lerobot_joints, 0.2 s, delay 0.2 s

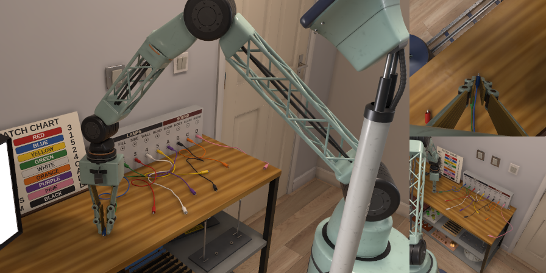R joints -35 42 100 11 39 -106, 653 480 26, -8 9 -99, 75 67 0, 12. Torso joints 30. Camera -284 1011 849, 62 -66 -43, -71 -70 4
{"j1.pos": -34.6, "j2.pos": 42.3, "j3.pos": 100.4, "j4.pos": 11.1, "j5.pos": 39.0, "j6.pos": -105.9, "grip.pos": 7, "t1.pos": 30.4}

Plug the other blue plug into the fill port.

{"j1.pos": -31.8, "j2.pos": 37.1, "j3.pos": 101.2, "j4.pos": 10.6, "j5.pos": 41.3, "j6.pos": -89.4, "grip.pos": 0, "t1.pos": 30.5}
